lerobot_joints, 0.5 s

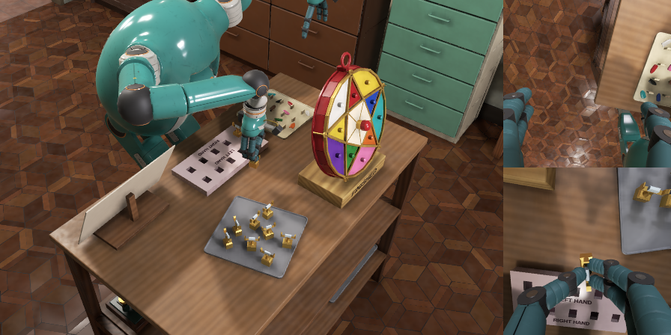R joints 130 82 -91 115 -73 84 -32, 467 -224 114, 1 0 -100, 4 -100 0, 0, tips 0 -9 145, 12 8 146, -12 9 147. L joints 114 115 -60 122 -62 103 -51, 362 379 211, 1 0 -100, 0 -100 0, 126, tips 0 75 145, 12 -74 147, -12 -74 147. Torso joints 363. Base. Camera 994 -1187 1090, -35 64 -68, 87 50 2
{"right_j1.pos": 130.1, "right_j2.pos": 81.6, "right_j3.pos": -90.7, "right_j4.pos": 115.3, "right_j5.pos": -72.8, "right_j6.pos": 83.9, "right_j7.pos": -32.4, "right_grip.pos": 0, "right_thumb_x.pos": 0.0, "right_thumb_y.pos": -9.0, "right_thumb_z.pos": 144.9, "right_index_x.pos": 11.5, "right_index_y.pos": 8.4, "right_index_z.pos": 145.9, "right_middle_x.pos": -11.5, "right_middle_y.pos": 8.7, "right_middle_z.pos": 146.5, "left_j1.pos": 114.2, "left_j2.pos": 114.6, "left_j3.pos": -59.8, "left_j4.pos": 121.6, "left_j5.pos": -62.1, "left_j6.pos": 102.9, "left_j7.pos": -50.6, "left_grip.pos": 100, "left_thumb_x.pos": 0.0, "left_thumb_y.pos": 75.1, "left_thumb_z.pos": 145.4, "left_index_x.pos": 11.5, "left_index_y.pos": -74.1, "left_index_z.pos": 146.5, "left_middle_x.pos": -11.5, "left_middle_y.pos": -74.1, "left_middle_z.pos": 146.5, "t1.pos": 362.8, "forward.pos": 0.0, "left.pos": 0.0, "turn_left.pos": 0.0}

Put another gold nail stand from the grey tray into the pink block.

{"right_j1.pos": 133.1, "right_j2.pos": 67.3, "right_j3.pos": -90.7, "right_j4.pos": 125.8, "right_j5.pos": -73.4, "right_j6.pos": 78.0, "right_j7.pos": -0.6, "right_grip.pos": 0, "right_thumb_x.pos": 0.0, "right_thumb_y.pos": -2.0, "right_thumb_z.pos": 141.9, "right_index_x.pos": 11.5, "right_index_y.pos": 3.5, "right_index_z.pos": 144.0, "right_middle_x.pos": -11.5, "right_middle_y.pos": 1.7, "right_middle_z.pos": 143.6, "left_j1.pos": 114.3, "left_j2.pos": 114.6, "left_j3.pos": -59.7, "left_j4.pos": 121.6, "left_j5.pos": -62.1, "left_j6.pos": 103.1, "left_j7.pos": -50.5, "left_grip.pos": 100, "left_thumb_x.pos": 0.0, "left_thumb_y.pos": 75.1, "left_thumb_z.pos": 145.4, "left_index_x.pos": 11.5, "left_index_y.pos": -74.1, "left_index_z.pos": 146.5, "left_middle_x.pos": -11.5, "left_middle_y.pos": -74.1, "left_middle_z.pos": 146.5, "t1.pos": 362.2, "forward.pos": 0.0, "left.pos": 0.0, "turn_left.pos": 0.0}
